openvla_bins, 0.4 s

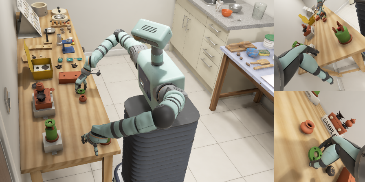R -361 -2 1912, -7 81 59, -72 37 -59, 32, tips 13 8 104, 13 68 105, 5 37 62. L -218 268 1405, -6 80 59, 64 49 -59, 81, tips 13 10 103, 18 -89 104, 3 -90 105. Base. Camera 1164, 7 -80 -59

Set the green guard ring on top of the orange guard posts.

130 122 122 128 128 128 48 129 132 127 129 123 127 128 128 124 128 128 128 128 128 128 255 128 128 128 128 128 128 128 128 128 128 128 128
